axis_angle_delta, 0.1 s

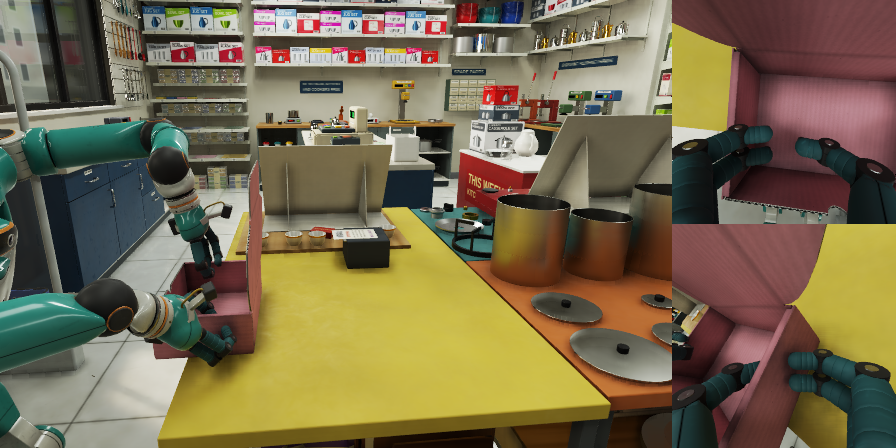R 584 -129 866, 47 68 -56, 46 -73 -50, 20, tips 0 -25 131, 12 12 126, -12 12 125. L 540 53 899, 26 10 -96, 5 -100 -9, 21, tips 0 20 130, 12 -19 130, -12 -18 130. Base. Camera 713 -809 1254, 9 95 -29, 100 -10 0

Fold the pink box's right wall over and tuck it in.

right position: -0.4 0.3 0.1; rotation: -0.77 0.30 -0.57 9.7; gripper: 2.4; thumb: 0.0 -0.1 0.0; index: 0.0 0.3 0.0; middle: 0.0 0.2 0.1
left position: 0.4 2.0 1.0; rotation: -0.99 0.12 0.00 1.6; gripper: 2.1; thumb: 0.0 0.0 0.0; index: 0.0 -0.1 0.0; middle: 0.0 0.0 0.0
